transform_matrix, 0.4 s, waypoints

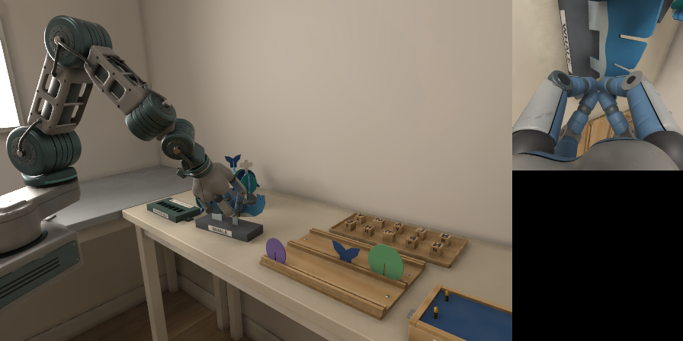R 434 -333 78, 55 -19 -81, 35 -84 43, 7, tips 0 -13 156, 13 0 157, 0 13 157, -11 0 157. Base. Camera -316 -695 383, 91 35 -24, 35 -94 -6
matrix: 0.759 0.347 0.550 0.434 0.517 -0.836 -0.186 -0.333 0.395 0.426 -0.814 0.078; gripper: 0.007; thumb: 0.000 -0.013 0.156; index: 0.013 0.000 0.157; middle: 0.000 0.013 0.157; ring: -0.011 0.000 0.157
base: 0.000 0.000 0.000

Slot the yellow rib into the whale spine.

matrix: 0.760 0.347 0.550 0.432 0.517 -0.836 -0.186 -0.333 0.395 0.425 -0.814 0.077; gripper: 0.023; thumb: 0.000 -0.022 0.157; index: 0.022 0.000 0.157; middle: 0.000 0.021 0.158; ring: -0.022 0.000 0.157
